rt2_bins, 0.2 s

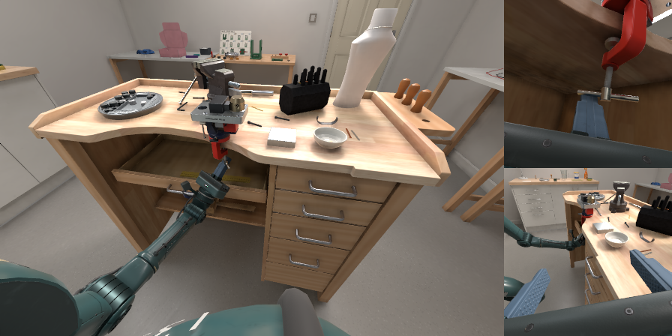R 399 -321 404, 28 92 -27, 95 -22 24, 110. L 589 202 163, 66 -39 64, -51 -86 1, 0. Base. Head 12 39. Camera 113 17 537, 76 16 -63, 20 -98 0

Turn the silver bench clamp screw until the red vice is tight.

0 128 128 128 128 128 128 0 121 139 128 128 128 128 255 128 128 128 128 128
